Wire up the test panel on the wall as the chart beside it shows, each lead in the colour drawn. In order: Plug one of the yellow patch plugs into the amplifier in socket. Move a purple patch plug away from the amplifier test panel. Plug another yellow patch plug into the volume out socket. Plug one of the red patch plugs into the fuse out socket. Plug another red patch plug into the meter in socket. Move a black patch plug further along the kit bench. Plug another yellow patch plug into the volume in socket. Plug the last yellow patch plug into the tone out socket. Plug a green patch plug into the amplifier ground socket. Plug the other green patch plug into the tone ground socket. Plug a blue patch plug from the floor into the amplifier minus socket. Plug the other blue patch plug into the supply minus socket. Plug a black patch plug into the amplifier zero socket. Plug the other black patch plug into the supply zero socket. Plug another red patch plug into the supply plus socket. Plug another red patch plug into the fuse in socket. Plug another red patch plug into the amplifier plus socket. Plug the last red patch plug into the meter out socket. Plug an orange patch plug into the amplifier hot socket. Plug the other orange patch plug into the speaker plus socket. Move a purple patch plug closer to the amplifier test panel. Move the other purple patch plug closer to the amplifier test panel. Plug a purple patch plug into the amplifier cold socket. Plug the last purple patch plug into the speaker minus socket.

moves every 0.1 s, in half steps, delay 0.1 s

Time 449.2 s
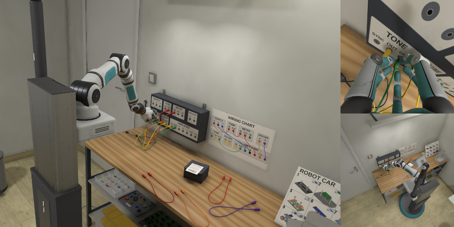C520 R489689734560553560556526421029t500478647i521493647m513518647r487518647l479493646e435572640

R499508496526500473500
R499508496526502473500
R499506496527502475500
R499504496522500479500
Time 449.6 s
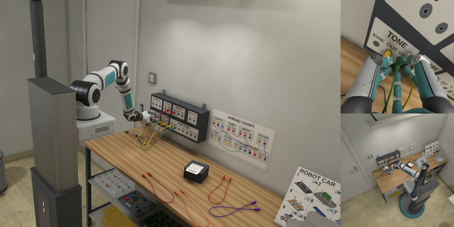C520 R489690735568528567561530426029t500478647i521493647m513518647r487518647l479493646e433584643

R500504496515500484500
R500500496509500490500
hold
hold
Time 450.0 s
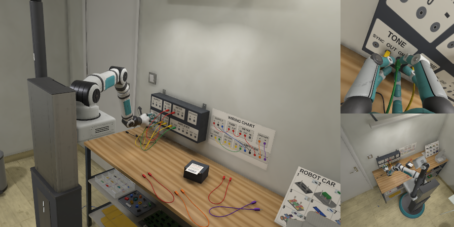C520 R489690734570517569563531429029t500478647i521493647m513518647r487518647l479493646e433590643

hold
Rt500504500i496501500m498497500r502497500l503501500
Rt500505500i495502500m497495500r503496500l504502500
Rt500506500i495502500r503495500l504502500
Rt500506500i495502500m497495500r503495500l505502500
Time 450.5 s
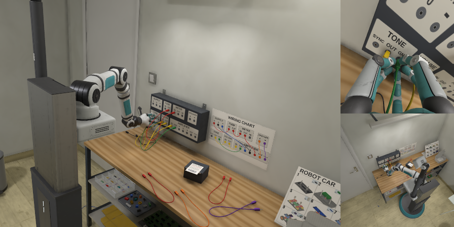C520 R489691734570518569563531429020t500483647i517494647m511515647r489515647l482494647e433590643

Rt500505500i495502500m496495500r503495500l505501500
Rt500506500i494502500m496495500r503495500l505501500
Rt500506500i494502500m496495500r501499500l505501500
Rt500501499i494502499m499498499r500500499l501500500
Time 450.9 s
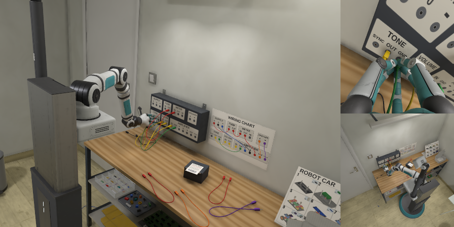C520 R489691734570518569563531429012t500488648i513496648m508511648r491512648l486495647e433590643

Rt500513492i482505489m489484488r512484489l517505490
Rt500525483i468510474m480471473r521471475l532510475
Rt500527482i466511471m478470471r522470472l534511473
Rt500524485i469510475m480472475r520474476l530510477
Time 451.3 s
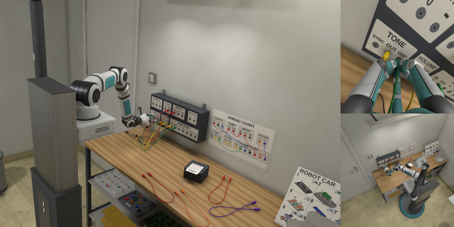C520 R489690734570517569563531429007t500490646i511497647m507510647r492509647l488496646e433590643

Rl530509477
Rt500523484
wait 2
R508498505t500527480i464511468m477468467r523470469l534511470
R515498511t500529477i462512464m476465463r525468465l537512466
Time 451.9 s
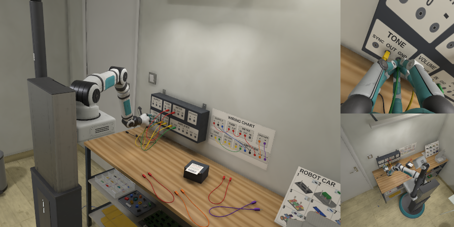C520 R489690735570517569563531429007t500490647i511497647m506510648r492509647l488497646e433590643

R521498516t500530475i460512461m475464460r526467462l539512463
R522498518t500530476l538512464
R521498516i461512462r526468463
R523498517
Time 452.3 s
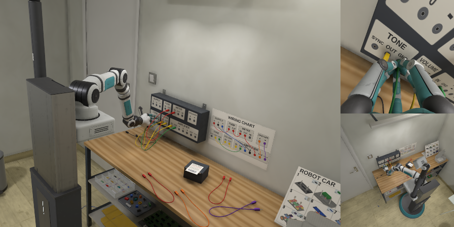C520 R490690736570517569563530429006t500491646i511498646m506511647r492508646l489497646e434592643

R523498517
hold
R523498517
hold
R523498515
R519498510
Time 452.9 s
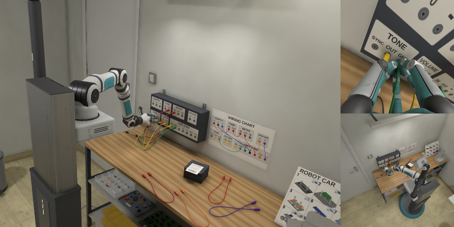C520 R490690736570517569563530429006t500491646i510498646m505512647r491508646l489497646e434592643

R511498502
R505498496
R499498492
R499498492
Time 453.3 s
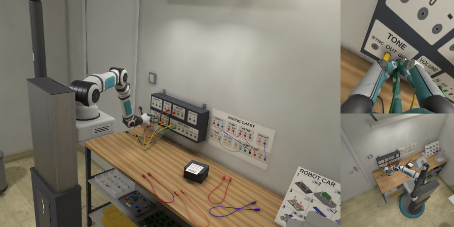C520 R490690736570517569563530429006t500491646i510498646m505511647r491508646l489497646e434591643

hold
hold
R500498496t500525480i465510468m479467466r524472468l534511469
R501498497t500508491i483504485m491482484r513487485l517505486
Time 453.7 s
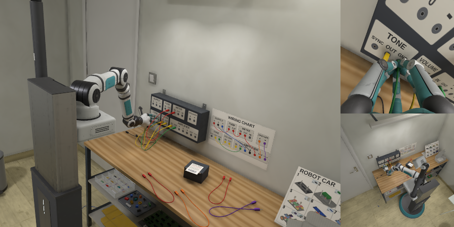C520 R490690736570517569563531429006t500491646i511498646m505512647r491508646l489497646e433591643

Rt500487499i508496498m506504497r498508498l493497498
R498498494t500480501i517493500m512512499r492516500l484495501
R482496481t500479502i519493501m513515500r490519501l482495501
R466492468t500488502m510512502r491514502l482495502
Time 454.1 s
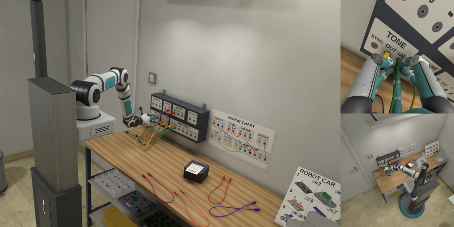C520 R489691734570518569563531429033t500475645i523493645m514519645r486519645l477492646e433590643

R455486455495500504500t500493501i505498501m504505501r496505501l489497501
R447478445490500508500t500500501m500501501r500500501l493498501
R444466442488500513500t500501500l497499501
R449460444485502516500t500502500m499499500l503501500
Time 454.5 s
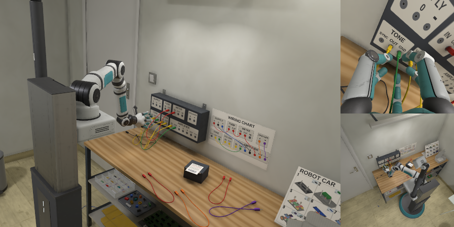C520 R478687723568526568562530427045t500469647i529491646m518525647r482524647l466489647e427576642

R460464457485502516500l505501500
R474474471490500512500l505501500
R488486485
R496494495498500501500l502501500
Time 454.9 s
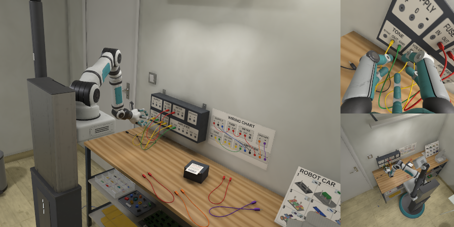C520 R471682717566537566559529425043t500471647i528491646m517524647r483524647l471490647e424563639

hold
hold
R489486489
R479476478
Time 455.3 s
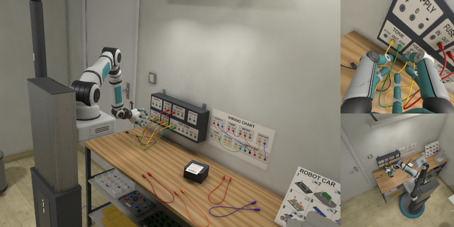C520 R470681716566537565559529424043t500471647i528491646m517524647r483524647l472491647e423562639

R466464466
R457456459498500501500
R443452457491498499500
R434450461482494498500
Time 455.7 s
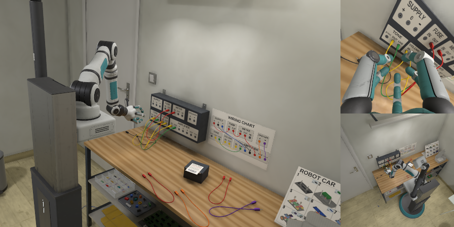C520 R461672708565539565560526424043t500471647i528491646m517524647r483524647l472491647e417551634

R418454471469486497500
R406460478458478497500
R396466484453468501500
R390470486452462503500
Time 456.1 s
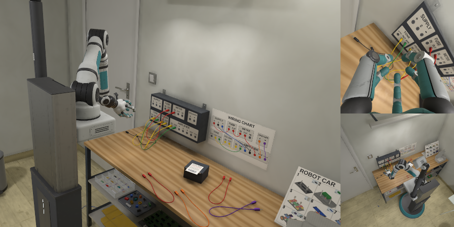C520 R440664703556556561572504431043t500471647i528491646m517524647r483524647l472491647e407535623

R386476487455456506500
R385482490459452509500
R383486491464446513500
R384490493472442517500
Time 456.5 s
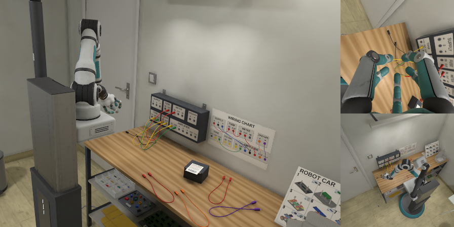C520 R414661700530577556592491462043t500471647i528491646m517524646r483524647l472491647e403525612

R386496492477440517500
R386500492481438518500
R386506492486438520500
R388512491489438521500
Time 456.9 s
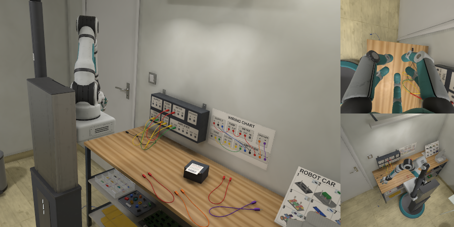C520 R387661698495587550600501508043t500471647i528491646m517524646r483524647l472491647e401523609

R398516491493442520500
R412514493494450519500
R436512494497462514500
R458508497499476509500
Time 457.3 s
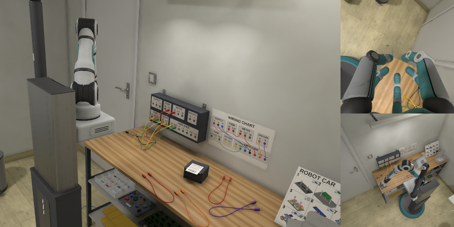C520 R367665696468587539589513543043t500471647i528491646m517524646r483524647l472491647e399527613

R480504497500488506500
hold
R501498497
hold
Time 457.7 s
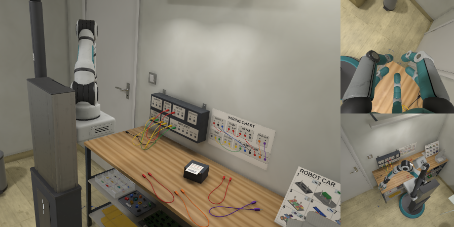C520 R364665696464586537587516548043t500471647i528491646m517524646r483524647l472491647e399528615

hold
B500502500
B500505500
B500508500
B500511500
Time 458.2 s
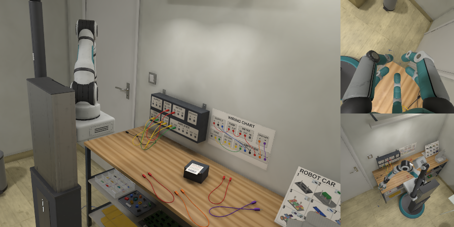C520 R363665697464586537587516547043t500471647i528491646m517524646r483524647l472491647e398528616

B500515500
B500518500
B500521500
B500524500
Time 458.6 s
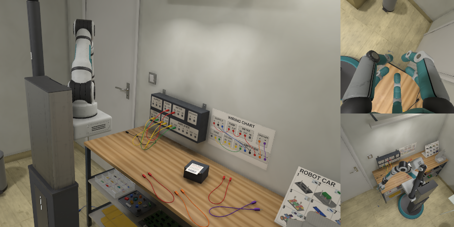C520 R358665703464586537587516548043t500471647i528491646m517524646r483524647l472491647e392528622

B500528500
B500531500
B500533500
B501536500
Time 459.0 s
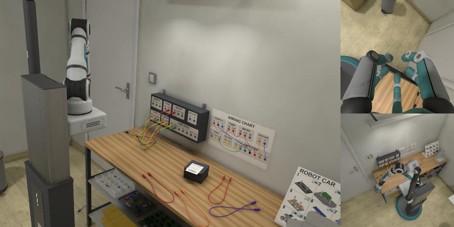C520 R348665712464586537587516547043t500471647i528491646m517524646r483524647l472491647e383528631

B501538500
B500541500
B500543501
B500546501
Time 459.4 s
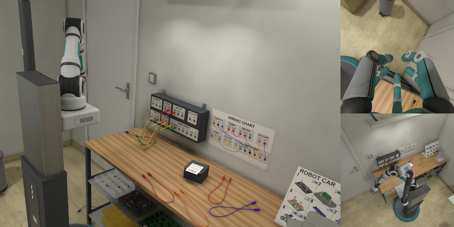C520 R336665725464586537587516548043t500471647i528491646m517524646r483524647l472491647e370528644

B500548500
B500550500
B500551500
B501553500
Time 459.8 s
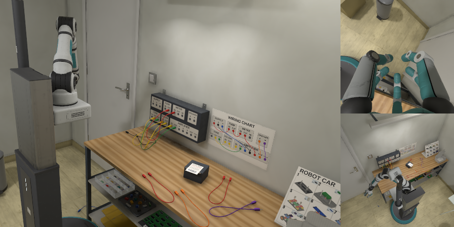C520 R320665741464586537586516548043t500471647i528491646m517524646r483524647l472491647e355528660

B501555500
B500556500
B500557500
B500558500
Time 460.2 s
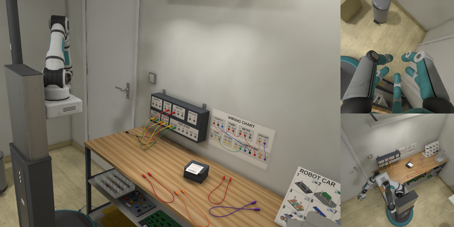C520 R302665759464586537586516548043t500471647i528491646m517524646r483524647l472491647e337528678

B500558500
B500559500
B501560500
B501560500
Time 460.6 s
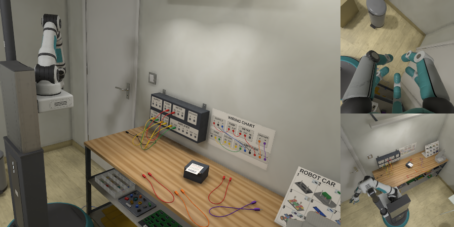C520 R284665778464586537586516548043t500471647i528491646m517524646r483524647l472491647e319528697

B500560501
B500560501
B500559500
B500558500
